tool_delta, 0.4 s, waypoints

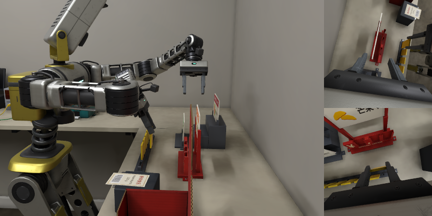R -38 327 1080, 45 90 -3, -6 0 -100, 43. L 126 204 1189, -3 89 -46, -100 1 7, 60. Base. Camera 1331, 0 22 97, 100 0 0

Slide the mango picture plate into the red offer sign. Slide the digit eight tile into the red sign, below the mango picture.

R566458522500501500490 L426517448499500499500 B499500500
